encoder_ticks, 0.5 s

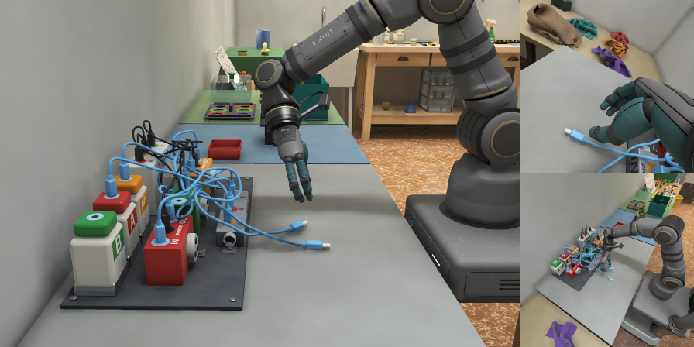R joints -4 20 -12 105 -135 -79 79, 400 77 109, -32 9 -94, 17 98 3, 29, tips 13 19 105, 18 60 106, 3 60 105. Torso joints 521. Base. Camera 476 863 415, 0 -94 -33, -100 -1 0
2002,2279,1906,3240,510,1151,2950,29,13,19,105,18,60,106,3,60,105,521,0,0,2048

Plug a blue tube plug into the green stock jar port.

1994,2360,1915,3249,520,1204,2926,29,13,19,105,18,60,106,3,60,105,521,0,0,2048
